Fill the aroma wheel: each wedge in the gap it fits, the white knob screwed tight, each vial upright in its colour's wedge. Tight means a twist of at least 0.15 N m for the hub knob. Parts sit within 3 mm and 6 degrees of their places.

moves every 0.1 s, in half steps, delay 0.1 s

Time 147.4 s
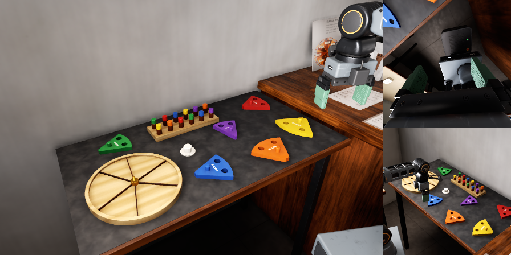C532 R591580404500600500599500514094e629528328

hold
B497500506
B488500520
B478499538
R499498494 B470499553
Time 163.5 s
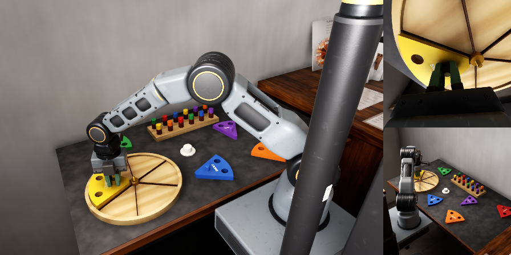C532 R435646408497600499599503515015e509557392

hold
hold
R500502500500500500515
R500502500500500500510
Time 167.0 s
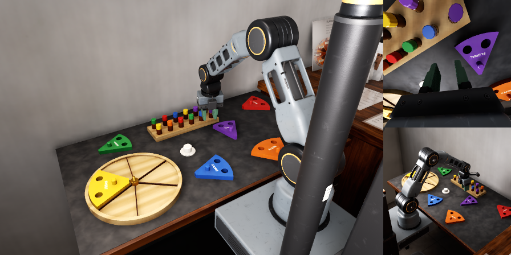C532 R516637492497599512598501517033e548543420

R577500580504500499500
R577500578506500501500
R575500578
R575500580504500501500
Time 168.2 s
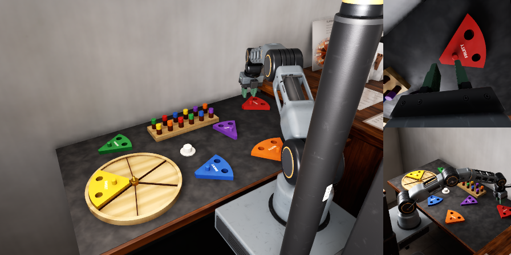C532 R564638542496598519598500518033e567571448

R514518516
R503510505
hold
hold
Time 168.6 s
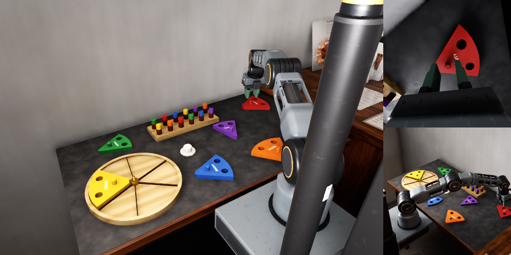C532 R567641546496598520598500518033e569579452

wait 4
R498500500
hold
hold
hold
R500516502502500500500
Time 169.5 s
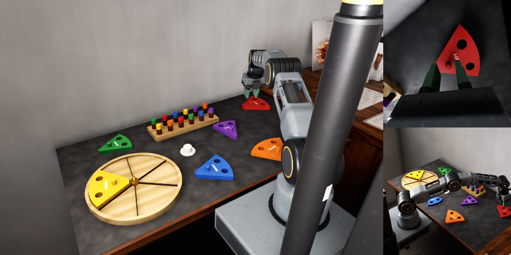C532 R566641546496598520598500518033e568578452

R500534502
R500538502500500498500
R500530502500500498467
R500520502
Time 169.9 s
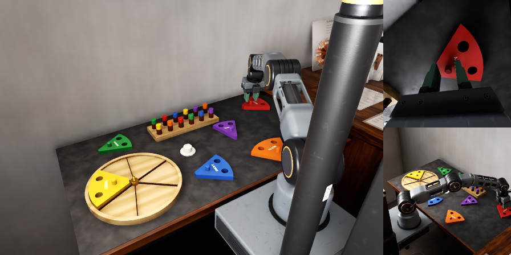C532 R566646546497598520598500518033e568580453

R500510500
R500502500
hold
hold
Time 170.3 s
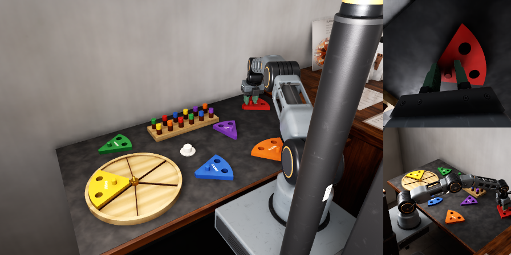C532 R566649546497598521598499518027e568582453

hold
hold
hold
hold
R490484488500496500500
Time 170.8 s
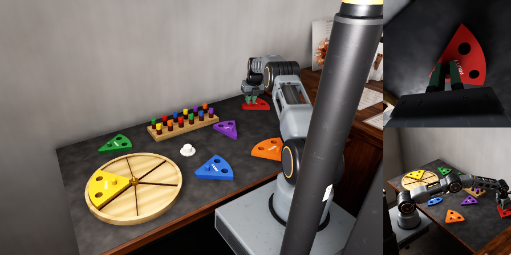C532 R566649546497598521598499518015e568582453

R476466474500494500500
R456440457502490500500
R440426442500486498500
R431426431500484498500
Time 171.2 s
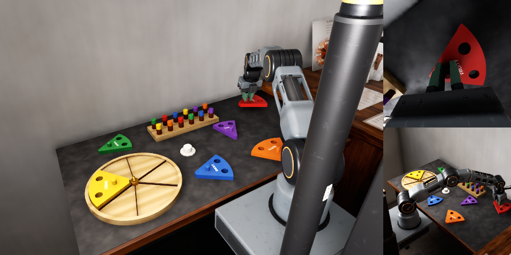C532 R560640539496598522597499524015e566571449

R426442424500482498500
R423468422498482500500
R421488421498482500500
R421498421500482500500
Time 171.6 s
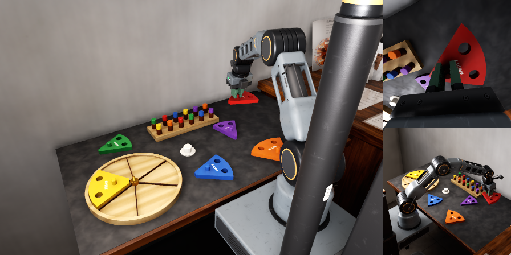C532 R544630523494598521593498536015e560553436

R423500422500482498500
R423500422500482498500
R423500422500482500500
R423498422500482500500
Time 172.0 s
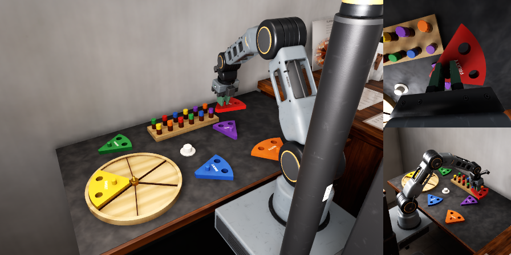C532 R527630506492597521588497548015e555545425

R423498422500480498500
R422500424500480498500
R422500424500482500500
R425500422500482500500
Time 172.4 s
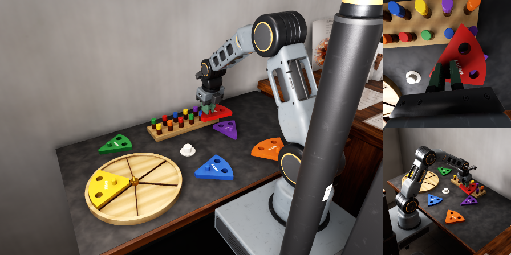C532 R510630489490597521580495560015e550540415

R425500422500482500500
R422498424500482500500
R422500424500482500500
R422500424500482500500
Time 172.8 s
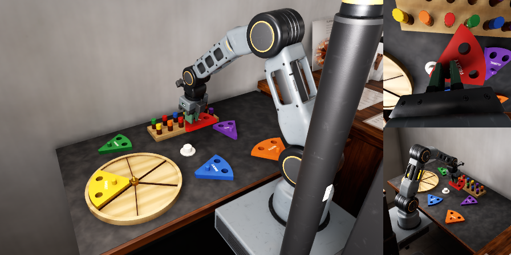C532 R493630472488597520571495570015e546537408

R422500424502482500500
R422500424502482500500
R422500424500482500500
R422500424500482500500
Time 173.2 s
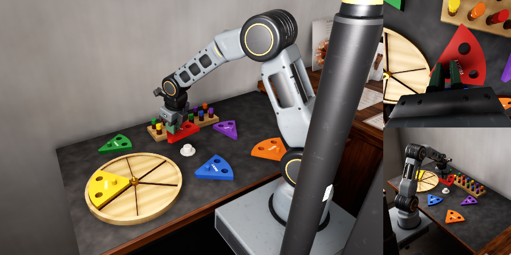C532 R477630455486597519561493579015e541537402

R422500424500482500500
R423500422500482500500
R424506424502482500500
R433526433502484500500
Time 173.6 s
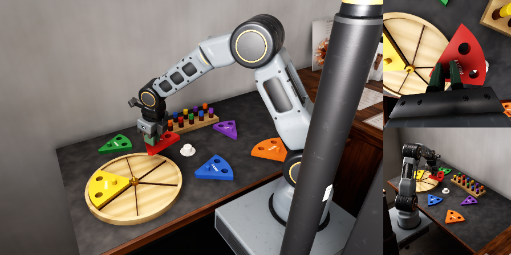C532 R460631438484597518550493586015e534539397

R447542448500486500500
R468542469
R486532486500496500500
R496516497
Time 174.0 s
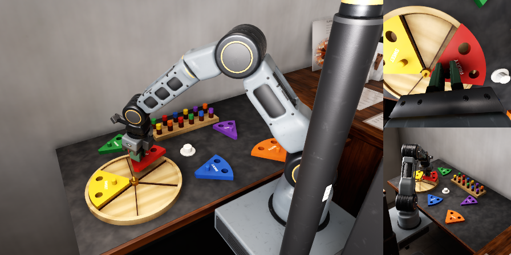C532 R450638429483597517543492590015e525543395

hold
hold
R500498500
hold
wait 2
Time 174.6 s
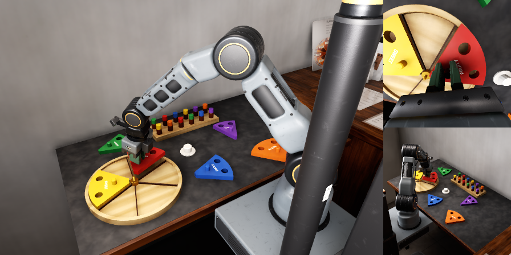C532 R450640428483597517542492590015e524544395

R498508500
R498514500500500502500
R498516500
R500514500
R500512498
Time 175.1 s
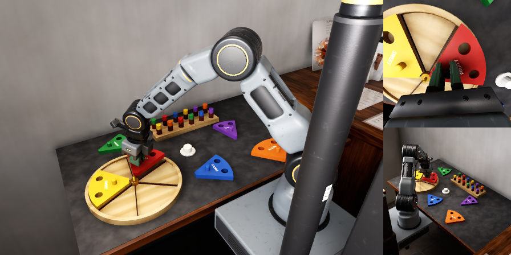C532 R449642428482597517542492590015e523545396

R501510496
R501504496
R499502496
R500502498496500501500
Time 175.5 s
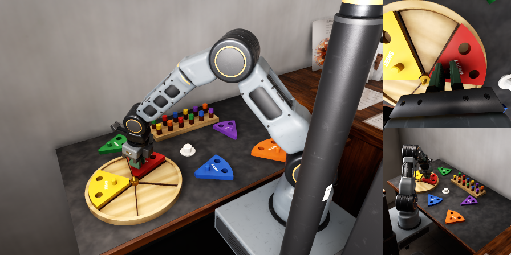C532 R449644428482597517542492590015e522546396

R500504500491500503500
R500504502490500502500
R500502502492500501500
R500502502
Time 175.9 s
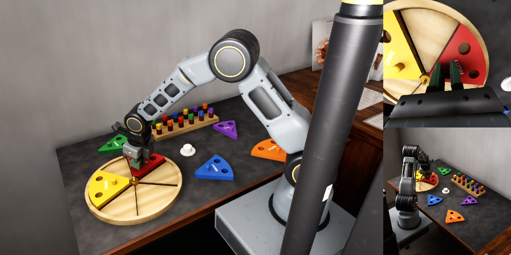C532 R449645428481597512542498591015e522546397

R500500502
hold
hold
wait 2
R500500500498500500515
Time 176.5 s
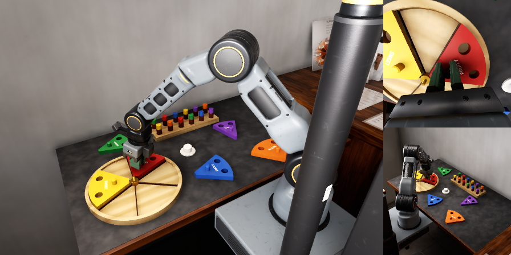C532 R449645428481598510542499591015e522546398

R500500500498500500510
hold
hold
hold
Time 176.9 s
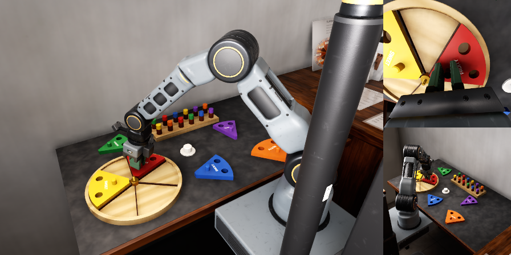C532 R449645428481598509542500591021e522546398

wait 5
R502500500
hold
R502500500
hold
hold
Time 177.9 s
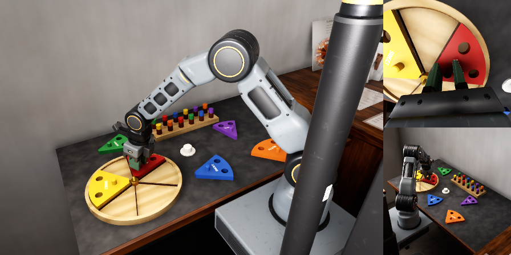C532 R450646428481598509542500591025e522546398

R500484500
R498470502
R488458512502500502500
R474458526502498502508
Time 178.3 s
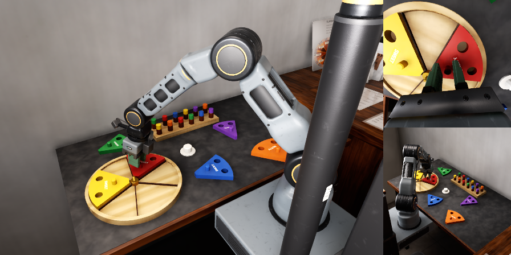C532 R449641428481598509542500591025e523545397

R454474548501496504500
R435492569503494507500
R421500581503494509500
R419500585503494509500
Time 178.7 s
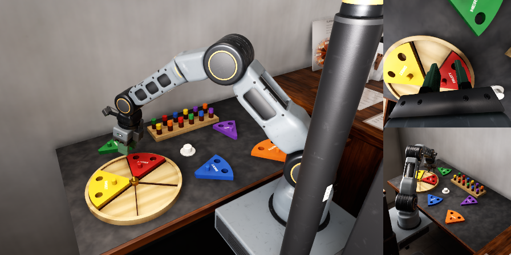C532 R438636440477597510539500592033e520549401

R419500585503494509500
R419502583503494509500
R426508574505494509500
R441514560503496509500
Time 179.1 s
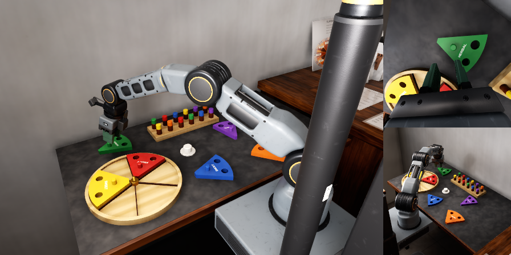C532 R421636458471595511534500594033e509567411

R464518537
R485520518
R495512505502498502500
hold
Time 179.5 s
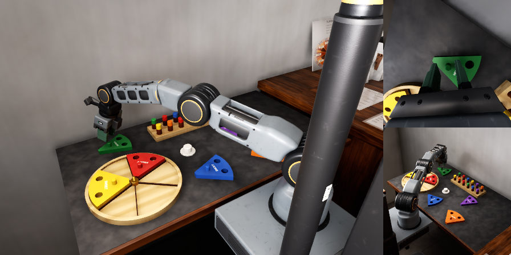C532 R414640464468594511533500594033e503585417

hold
hold
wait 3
R498500500
hold
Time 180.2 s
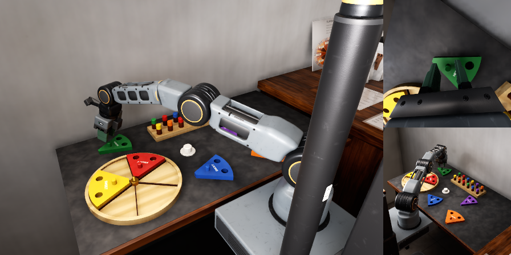C532 R414640465468594511532500595033e503585417

hold
hold
R500514500
R500530500502502500500
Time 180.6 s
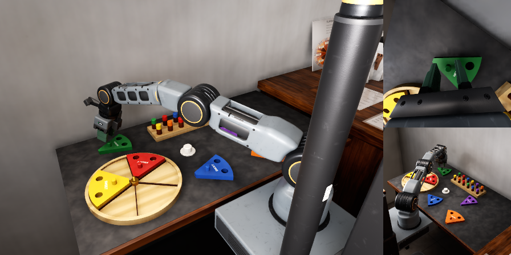C532 R414640464468594511532500595033e503586417

R500536498
R500530498500500500467
R500520500
R500510502
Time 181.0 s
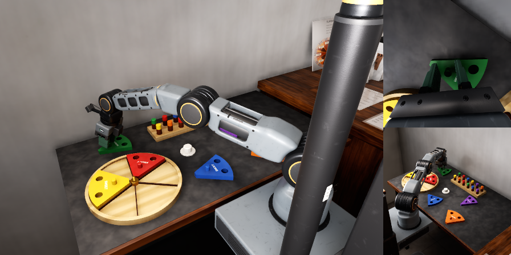C532 R414648464468594512533500594033e502587417

hold
hold
hold
R502484498500502500500
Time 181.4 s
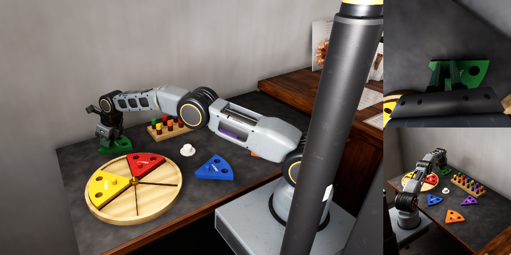C532 R414648464468594512533500594015e502588417

R505466493500508500500
R511440477502526500500
R520426461502544498500
R531434444501560496500
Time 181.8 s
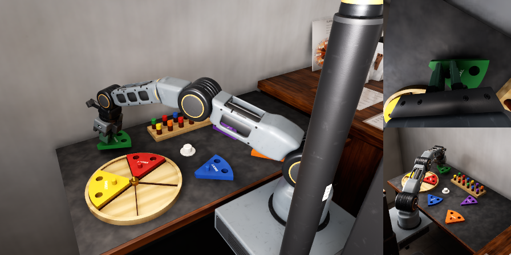C532 R415639461469594517546499589015e504580415

R536458435499570496500
R539482431501576496500
R539494429501578496500
R539500429499578496500
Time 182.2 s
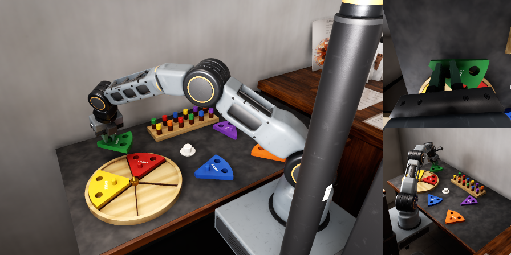C532 R423632447483594529584498554015e507564404

R539500429499578496500
R539500427498576498500
R539502425498576498500
R539502427499578496500
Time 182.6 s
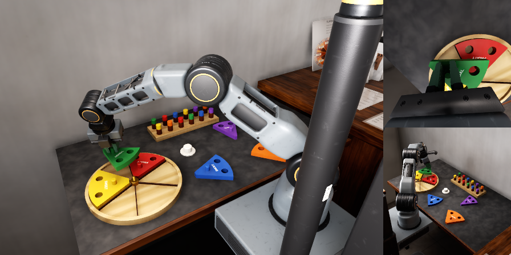C532 R431631432502595532600497500015e508559396

R539502427497578495500
R538500425496578497500
R538500423496578497500
R538500423496578497500
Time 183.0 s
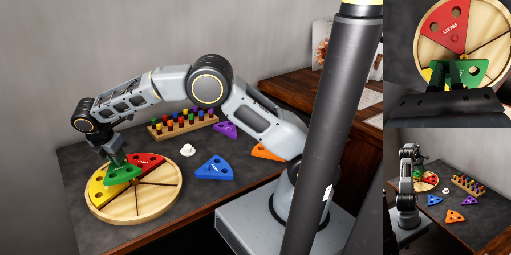C532 R440631416520595524584496446015e508557390

R536504422496576497500
R532516432498568500500
R524530445498554500500
R515532466498534500500
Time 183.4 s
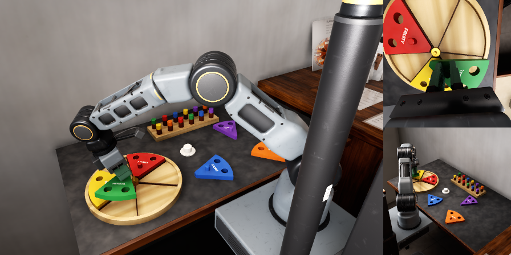C532 R447634401529595509545495411015e510555386

R506528485498516500500
R503516494
hold
hold
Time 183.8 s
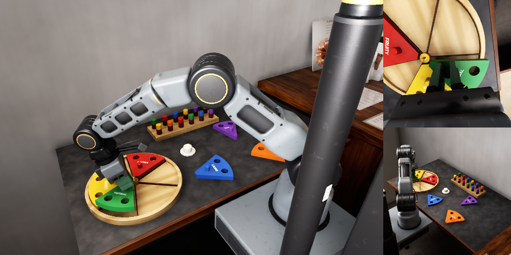C532 R448639397530595505535494407015e509555386

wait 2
R500508502
R500516502498498502500
R500520500
R500516500500498500500
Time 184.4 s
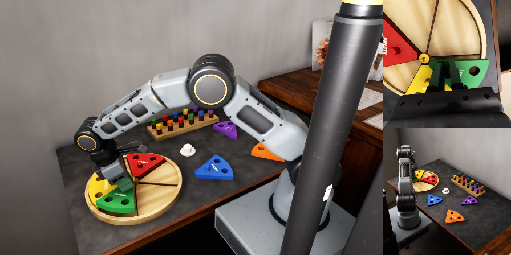C532 R448641397530595505536493407015e509556386

R500512502
R501508504
hold
R501502504
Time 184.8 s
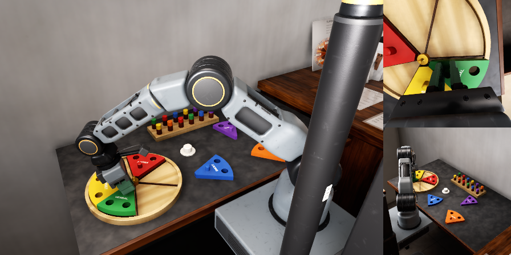C532 R448644398530595505537493407015e508557386

R500502502504500499500
R498502500508500499500
R498504498510500499500
R498504498510500499500
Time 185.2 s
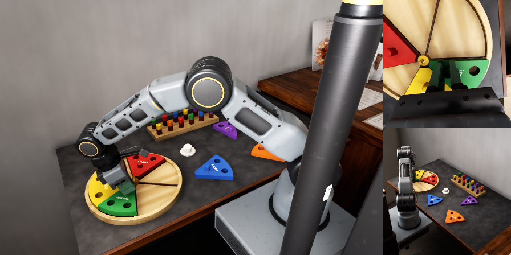C532 R449644398531595508536496407015e508557386

hold
hold
R500498500500500500500
hold
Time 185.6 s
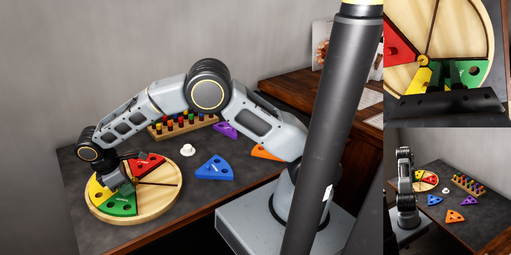C532 R448645398531594512536500407015e507558385

R500500500500500500514
R500500500500500500510
hold
hold
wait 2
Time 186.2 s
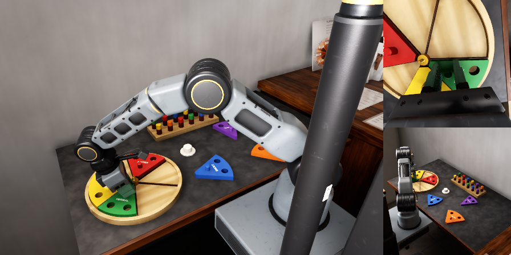C532 R448645398531594512536500407025e507558385

hold
hold
R500484500
R504468503
R515456508
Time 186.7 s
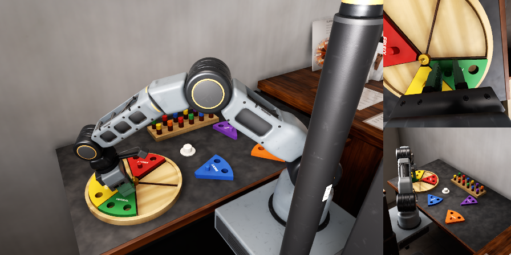C532 R448642398531594512536500407025e507557385

R530456519500500502508
R556468533497502506500
R580488544497502506500
R595498553497502506500
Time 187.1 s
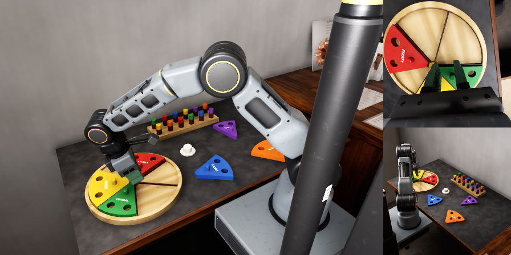C532 R457635403529595511536500407032e515549386

R599500553497504508500
R601498554497504508500
R602498552499502508500
R600500551499502508500
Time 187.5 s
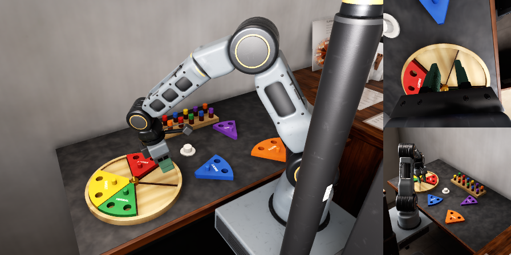C532 R479635415523597508534500406033e531539390

R602500550497502506500
R602500548497502506500
R602498546499502508500
R605498544499502508500
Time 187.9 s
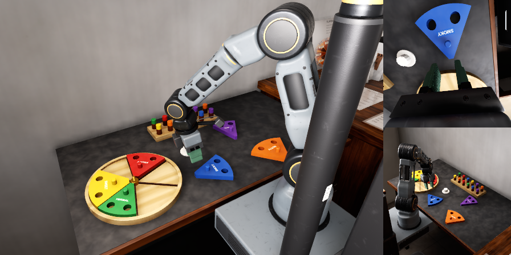C532 R501635425518598506532500405033e546532391

R605500542499502506500
R606500538497502506500
R606498536497504506500
R608498536499504508500
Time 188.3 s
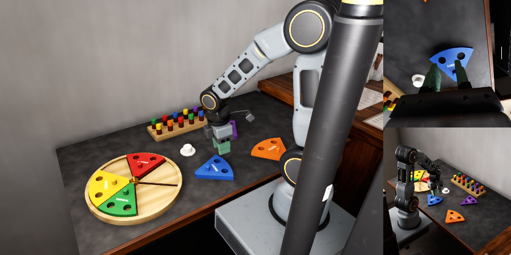C532 R524635434512599503530499405033e559529387

R608500534499502508500
R608500532499502506500
R608500532499502506500
R609500530499502506500
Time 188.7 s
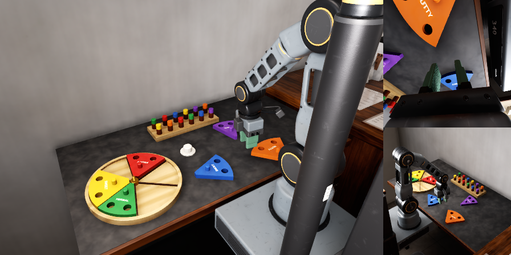C532 R547635441506600502528500404033e567528383

R607502530499502506500
R595512526499502504500
R578524522497502504500
R549530513
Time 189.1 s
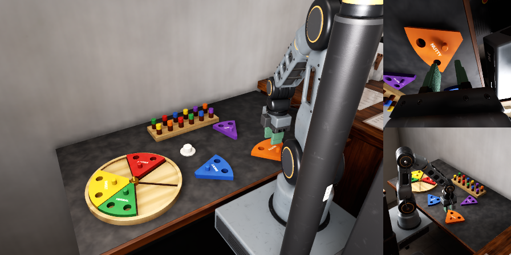C532 R569637447500600501527500404033e568528385

R521526507
R506514503
hold
hold
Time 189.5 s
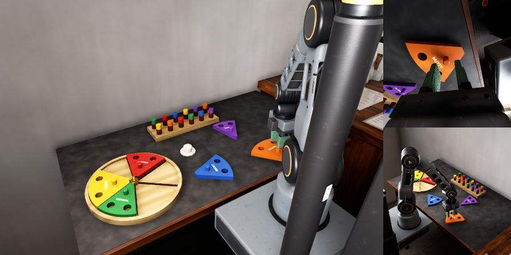C532 R573642448500600500527500404033e569529391

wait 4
R502500502
hold
hold
hold
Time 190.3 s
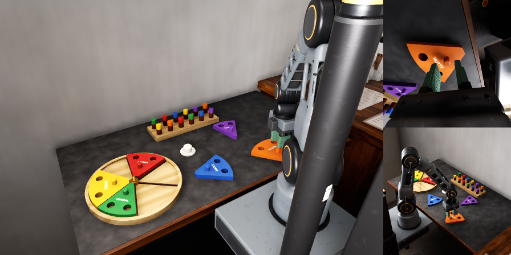C532 R574642448500600500527500404033e569529392

R500518502502500502500
R500534502
R500538502
R500532500502500500467
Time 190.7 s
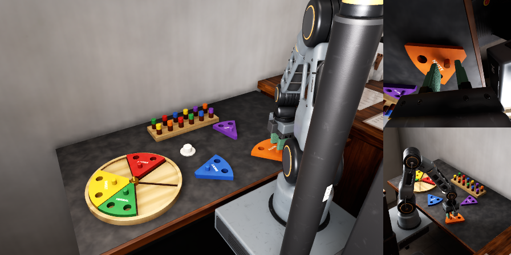C532 R574645449499600500527500404033e570530395

R500520500
R500510500
hold
hold
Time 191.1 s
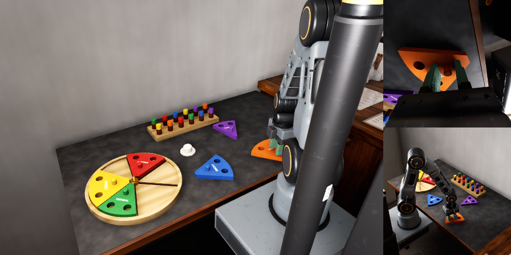C532 R574650449499600501527501404028e570531400

hold
hold
R496484499500498500500
R488464498500492500500
